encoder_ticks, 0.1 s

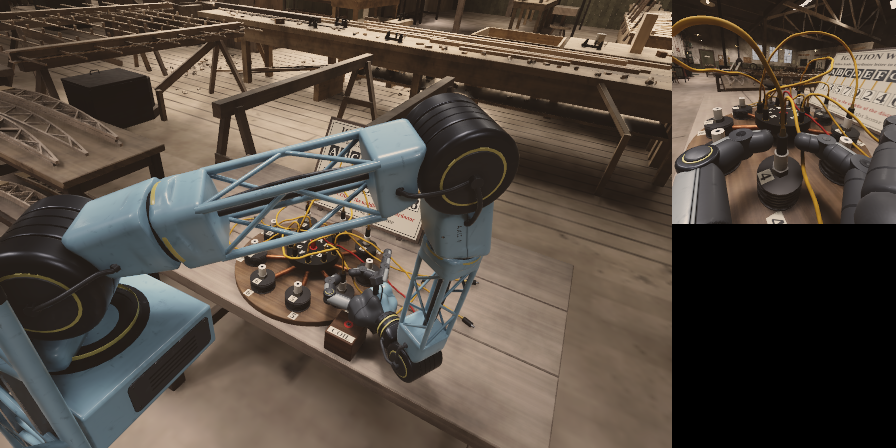R joints 54 68 6 111 71 84 -88, 562 -163 966, 54 84 -2, 84 -54 2, 25, tips 0 -25 158, 30 125 157, 0 23 160, -30 124 157. Torso joints 645. Base. Camera -121 -454 1621, 75 35 -56, 46 -88 6
2662,2825,2119,3310,2850,2999,1045,25,0,-25,158,30,125,157,0,23,160,-30,124,157,645,0,0,2048

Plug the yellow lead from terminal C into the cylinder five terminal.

2670,2822,2113,3307,2840,3006,1050,23,0,-24,158,30,124,157,0,23,161,-30,125,157,645,0,0,2048
